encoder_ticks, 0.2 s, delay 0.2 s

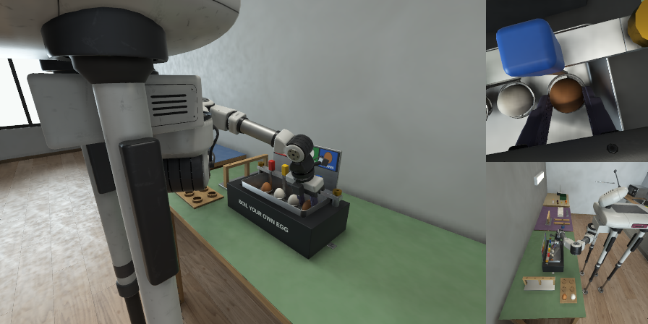R joints -58 101 98 135 107 71 -79, 653 -52 881, 33 -1 -94, -3 -100 0, 39. Torso joints 629. Base. Camera 46 -418 1275, 62 71 -33, 76 -66 -1
1389,3203,3166,3579,3264,2860,1146,39,629,0,0,2048

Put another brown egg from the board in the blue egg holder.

1394,3194,3182,3571,3281,2855,1145,37,629,0,0,2048
